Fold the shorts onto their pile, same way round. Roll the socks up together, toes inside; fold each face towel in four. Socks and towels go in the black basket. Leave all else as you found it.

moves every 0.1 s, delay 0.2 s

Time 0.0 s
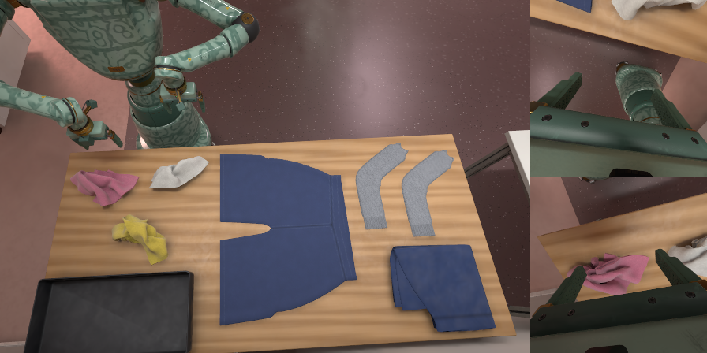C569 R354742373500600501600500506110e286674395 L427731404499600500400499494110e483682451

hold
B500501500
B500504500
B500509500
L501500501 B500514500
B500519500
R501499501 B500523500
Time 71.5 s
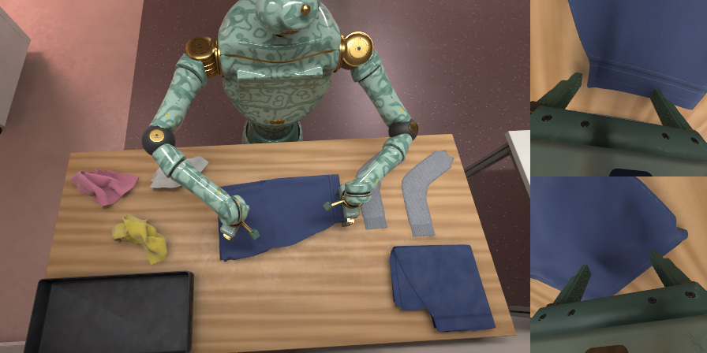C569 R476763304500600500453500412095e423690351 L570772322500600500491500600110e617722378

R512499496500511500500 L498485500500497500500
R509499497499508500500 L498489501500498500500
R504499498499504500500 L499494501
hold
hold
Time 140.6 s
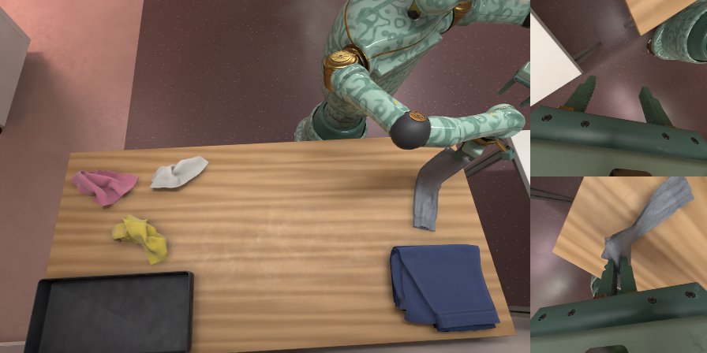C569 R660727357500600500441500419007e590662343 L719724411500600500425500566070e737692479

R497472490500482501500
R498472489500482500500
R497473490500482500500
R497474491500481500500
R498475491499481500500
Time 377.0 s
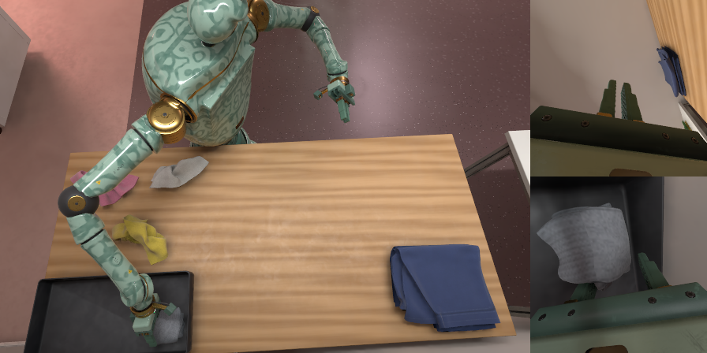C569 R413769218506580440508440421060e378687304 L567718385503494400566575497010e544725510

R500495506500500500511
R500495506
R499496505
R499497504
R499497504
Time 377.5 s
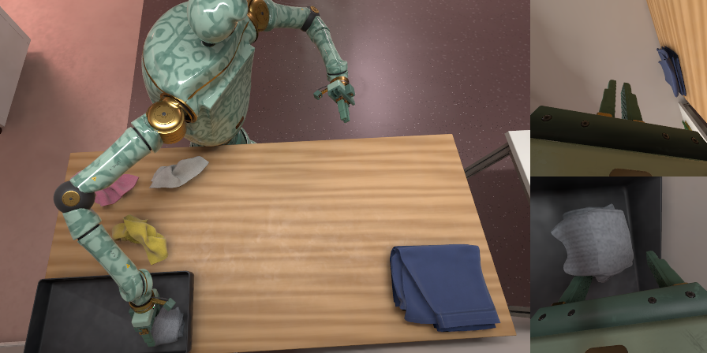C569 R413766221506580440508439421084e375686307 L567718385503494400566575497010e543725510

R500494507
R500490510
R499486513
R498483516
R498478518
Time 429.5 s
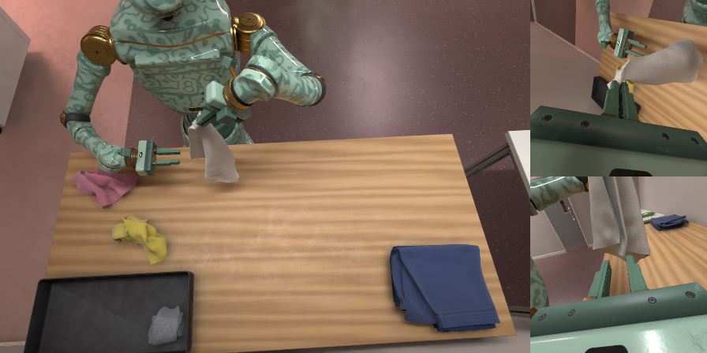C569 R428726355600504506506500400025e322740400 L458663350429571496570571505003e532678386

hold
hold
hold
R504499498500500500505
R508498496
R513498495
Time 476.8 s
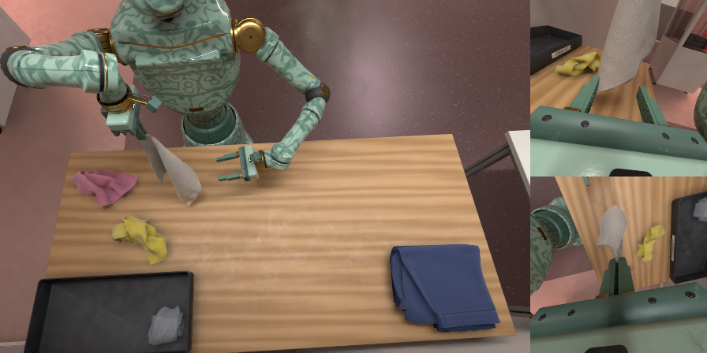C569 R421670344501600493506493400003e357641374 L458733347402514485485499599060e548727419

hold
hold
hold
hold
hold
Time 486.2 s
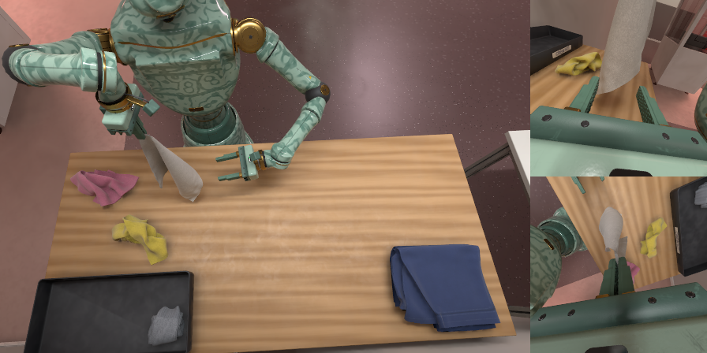C569 R421668343501600494492494401003e360639375 L458733347402514484484499599060e548727419

R500498500500526498500 L500499501500499500497
R499499500500530498500 L500499500500499500500
R500500501500532498500e501506495 L501500500500498500500
R500500501500534497500
R500499501500535497500 L500500501500499500500
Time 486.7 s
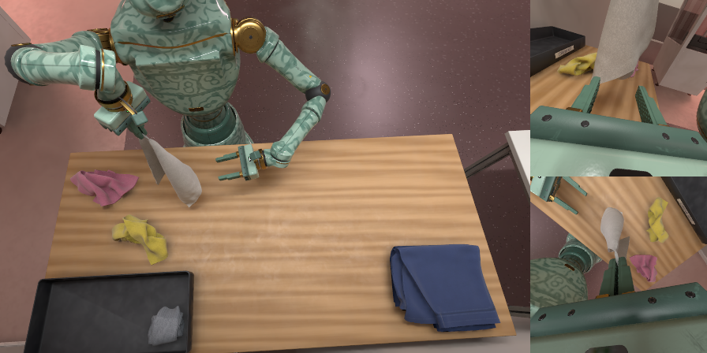C569 R422666343501600494446495416003e361639375 L458733347403514482481500598057e548727420

R499499501500534498500 L500500500500498500500
R500499501500534498500
R500500501500534498500 L500500501500499500500
R500500500500534497500 L500500501500499500500
R500500500500535497500 L500500500500498500500
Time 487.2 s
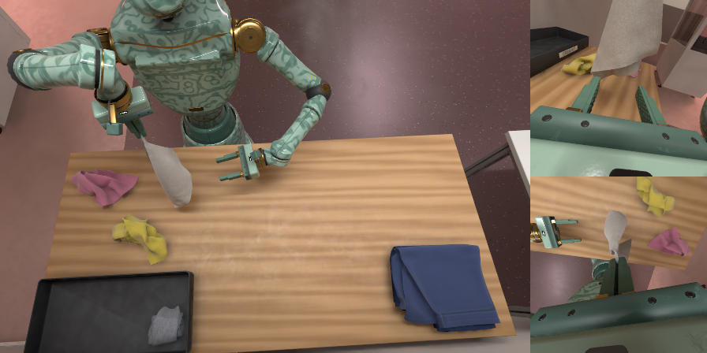C569 R422666343501600494407498464003e361642373 L459733347403514479478500598057e549727421

R500499500500534498500 L500500500
R500499501500534498500 L500500501500499500500
R500499501500534497500e499500500 L500500501500499500497
R499500501500534497500 L500500500500498500500
R499499501500535497500e499497502
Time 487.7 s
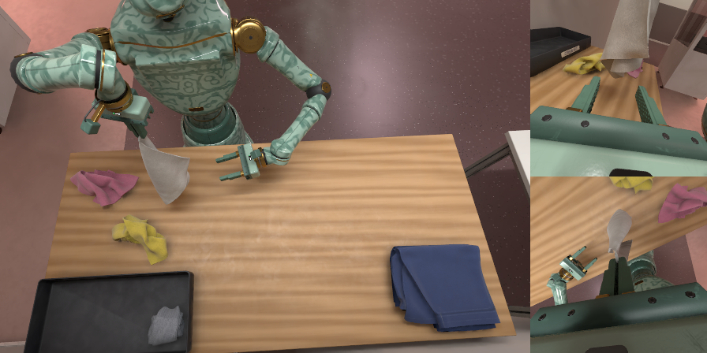C569 R422666343500600493404502527003e362643372 L459734347404514476476500597057e549727422

R500499501500535498500 L501500500500499500500
R500499501501534498500 L501500501500498500500
R500500501500534497500e499500500
R500500500500534497500 L500500500500499500500
R500499501500534497500 L500500500499499500500
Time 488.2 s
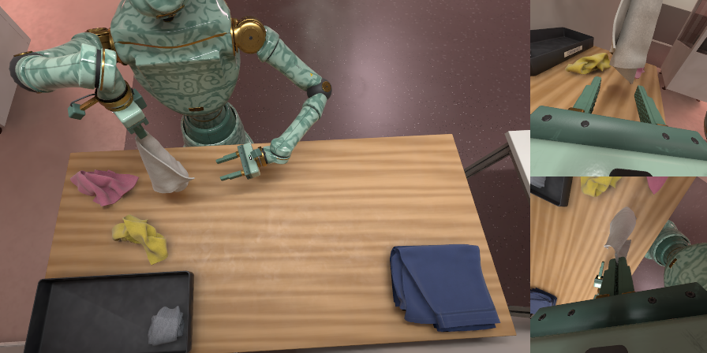C569 R422666343500600494439505579003e362643372 L459734347405514473473499596054e549727423

R500499501500534497500e500500500 L500500500500498500500
R500499501500535497500
R499499501501535497500e500498501 L500499501500499499500
R500500500501534498500 L500500501499499500500
R500499500500534498500 L501500500500498500497
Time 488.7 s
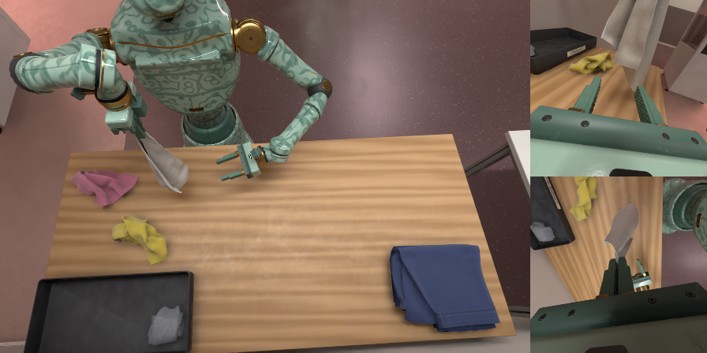C569 R422666343501600493498507600003e361643372 L459734347405514471471499596054e550727424

R500500501500534497500 L501500500500498500500
R499499501500533497500
R499500501500532498500 L500500501500499500500
R500499500500528498500 L500500500500498500500
R501499501500524498500 L500500500500498500500
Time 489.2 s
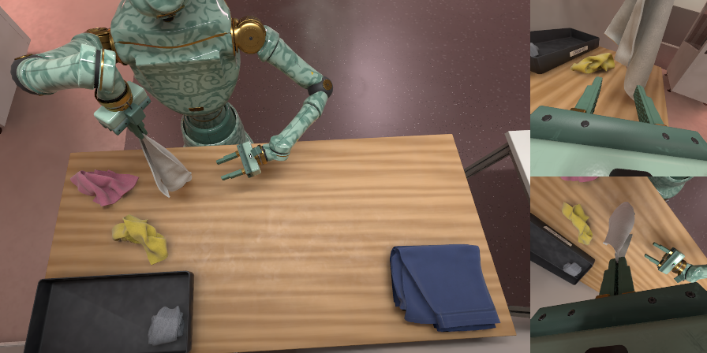C569 R422666343501600493557505582003e362644371 L459734347406514469468500595051e550727425

R500499501500521498500 L500500501
R499500501500519498500 L500500501500499500500
R499500500500518499500 L501500500500498500500
R500500500500515499500
R500499501500511499500 L500500501500499500500
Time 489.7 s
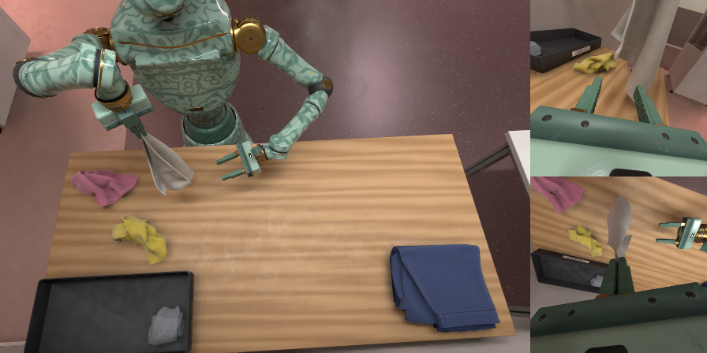C569 R422666343501600493587503550003e362646370 L460735347407514466466500594051e551727426

R500499501500507499500 L500500501500499500500
R500499501500505500500 L500499500500499500500
L500499500
hold
hold
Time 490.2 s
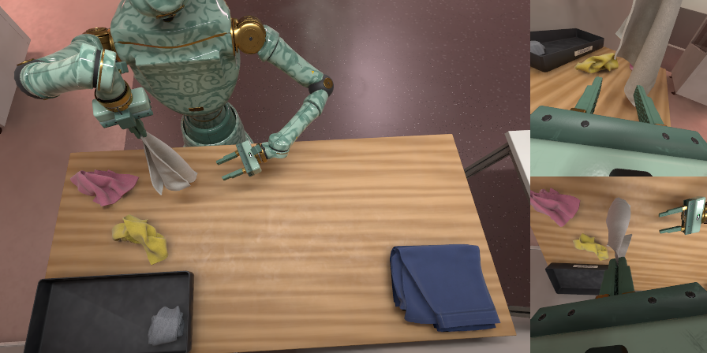C569 R422666343500600493595502532003e362646370 L460735346408514464464500593051e551726427

hold
hold
hold
hold
hold
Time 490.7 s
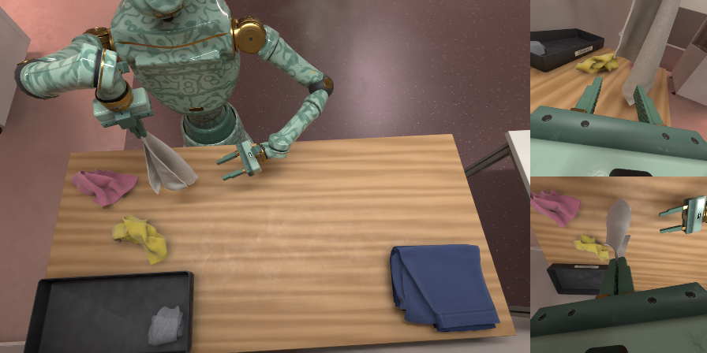C569 R422666343500600493595502532003e363646370 L460735346408514464463500593051e551726427

hold
hold
hold
hold
hold
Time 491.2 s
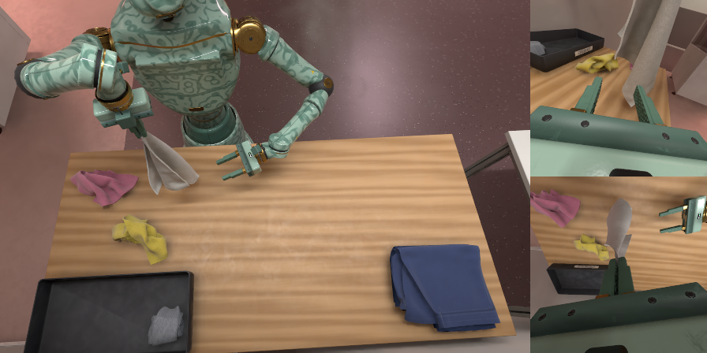C569 R422666343500600493595502532003e363646370 L460735346408514464464500593051e551726427

hold
hold
hold
hold
hold
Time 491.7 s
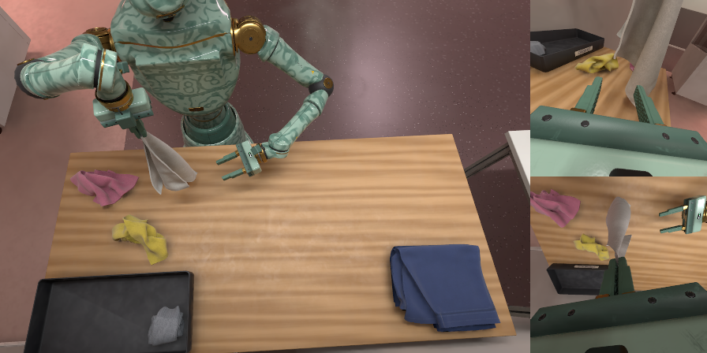C569 R422666343500600493595502532003e363646370 L460735346408514464464500593051e551726427

hold
hold
hold
hold
hold
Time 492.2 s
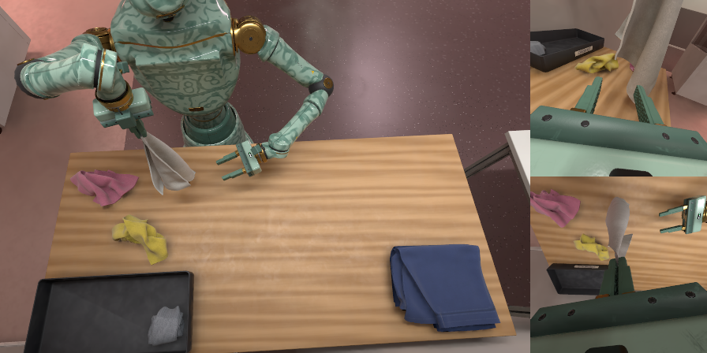C569 R422666343500600493595502532003e363646370 L460735346408514464464500593051e551726427

hold
hold
hold
hold
hold
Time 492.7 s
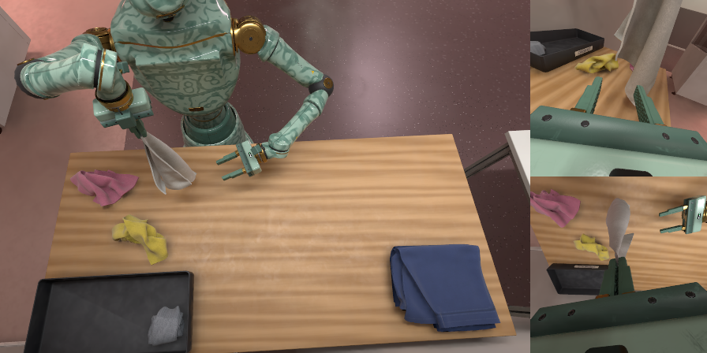C569 R422666343500600493595502532003e363646370 L460735346408514464464500593051e551726427

hold
hold
hold
hold
hold
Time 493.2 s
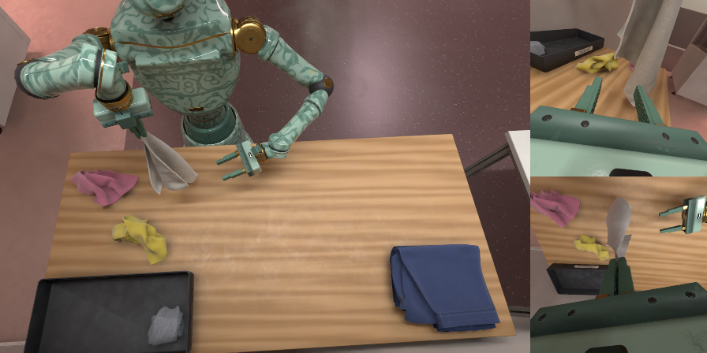C569 R422666343500600493595502532003e363646370 L460735346408514464464500593051e551726427

hold
hold
hold
hold
hold
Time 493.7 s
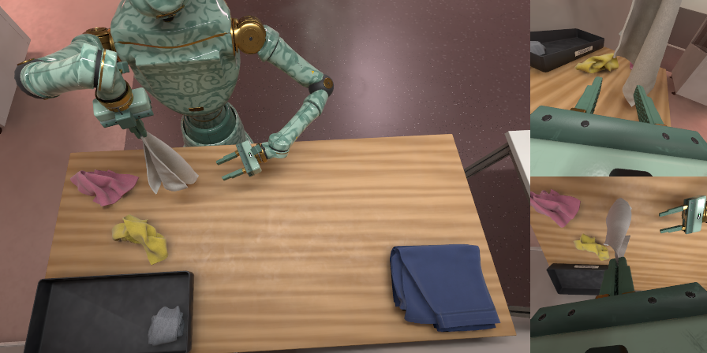C569 R422666343500600493595502532003e363646370 L460735346408514464464500593051e551726427

hold
hold
hold
hold
hold
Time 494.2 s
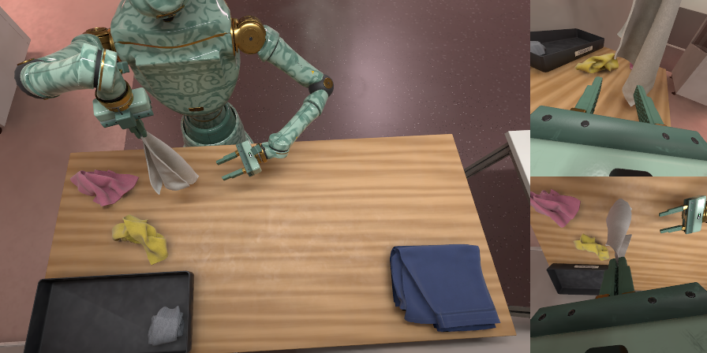C569 R422666343500600493595502532003e363646370 L460735346408514464464500593051e551726427

hold
hold
hold
hold
hold
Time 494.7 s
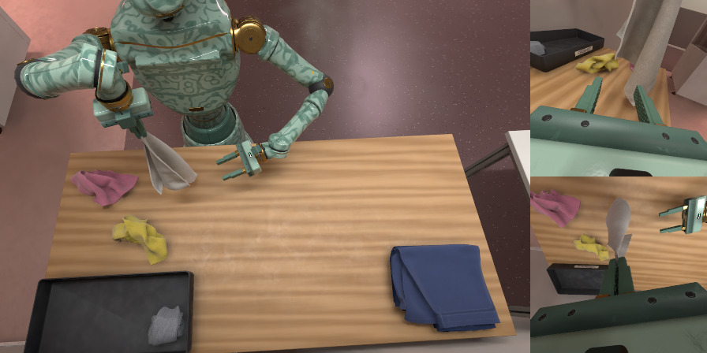C569 R422666343500600493595502532003e363646370 L460735346408514464464500593051e551726427

hold
hold
hold
hold
hold
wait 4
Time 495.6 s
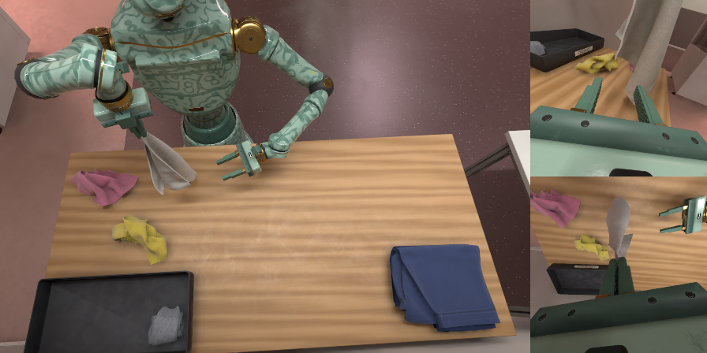C569 R422666343500600493595502532003e363646370 L460735346408514464464500593051e551726427

hold
hold
hold
hold
hold
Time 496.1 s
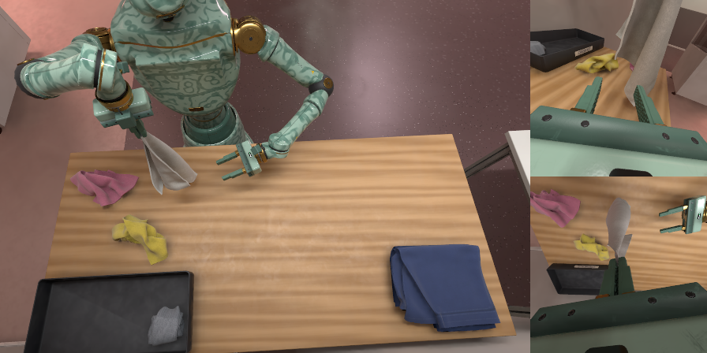C569 R422666343500600493595502532003e363646370 L460735346408514464464500593051e551726427

hold
hold
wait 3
L496498497500500500497
L492496493500501500500
L487495490500502499497
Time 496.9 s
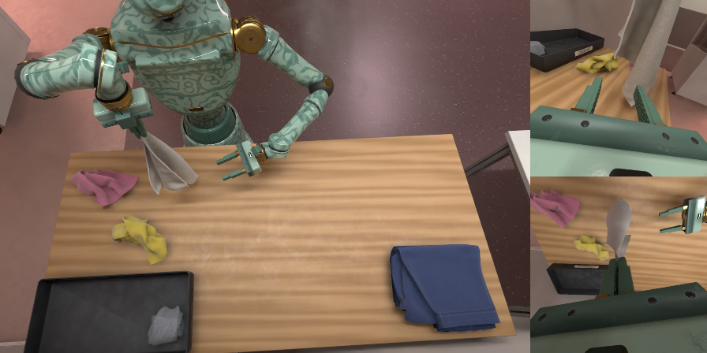C569 R422666343500600493595502532003e363646370 L460735346408514464464500593051e551726427

L484494488500502499497
L482494488500502499500
L482495488500502500500
L482497489500502500500
L481497491500502499496e489498481
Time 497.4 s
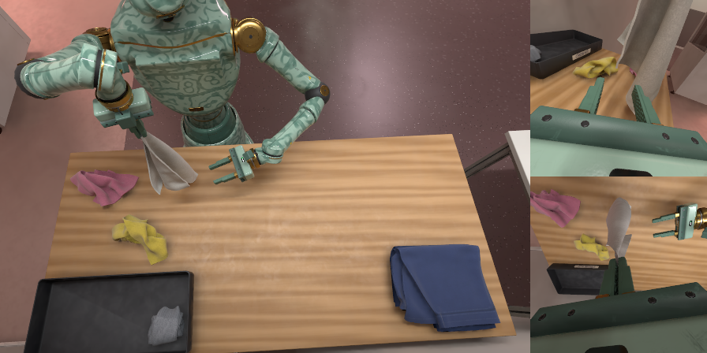C569 R422666343500600493595502532003e363646370 L453732341407515467467500594045e547727418

L481498492e490497482
L481499492500501500500e489499484
L480501492e487502485
L480502493500500500496
L479503494
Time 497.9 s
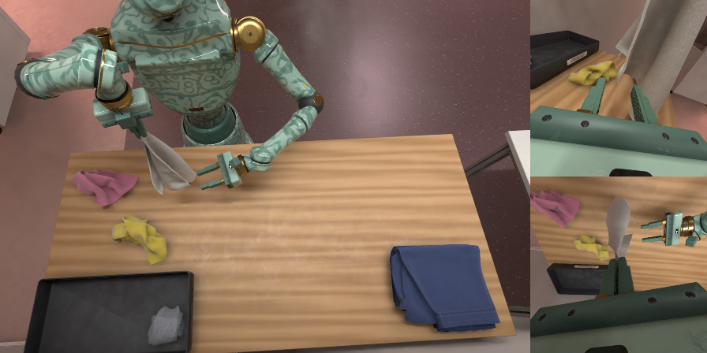C569 R422666343500600493595502532003e363646370 L443731336406515470470500595041e541727408

L480503494
L484503496
L489503498
L494501500
L498500501
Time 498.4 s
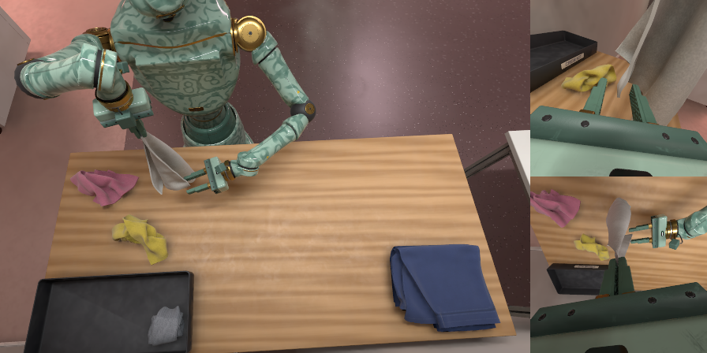C569 R422666343500600493595502532003e363646370 L432733332406515471470500595037e533729402

hold
hold
hold
hold
L500499501500500500487
hold
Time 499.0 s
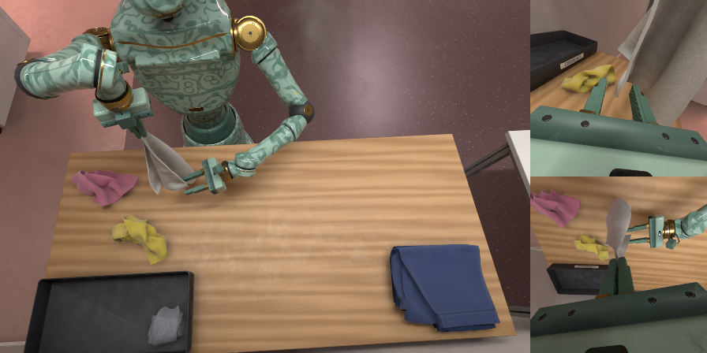C569 R422666343500600493595502532003e363646370 L431734332406515470470500595037e533729401

hold
L500500500
L500500500500500500488
hold
hold
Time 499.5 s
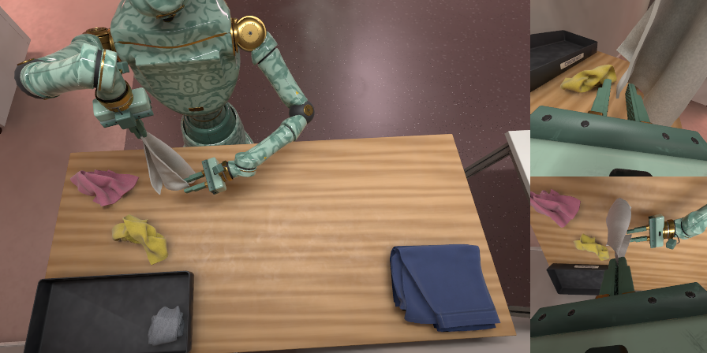C569 R422666343500600493595502532003e363646370 L431734332406515470470500595013e533729401

hold
hold
hold
hold
hold
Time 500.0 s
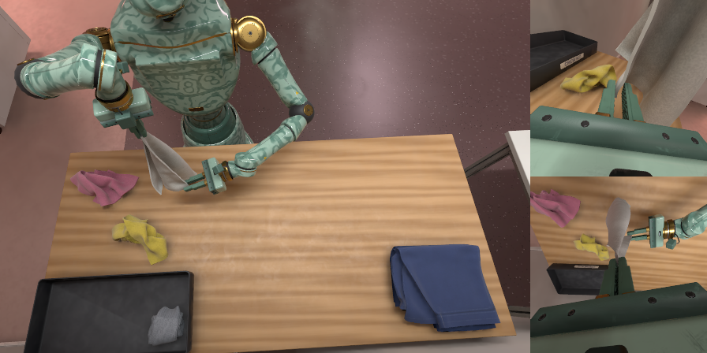C569 R422666343500600493595502532003e363646370 L431734332406515470470500595012e533729401

hold
hold
hold
hold
hold
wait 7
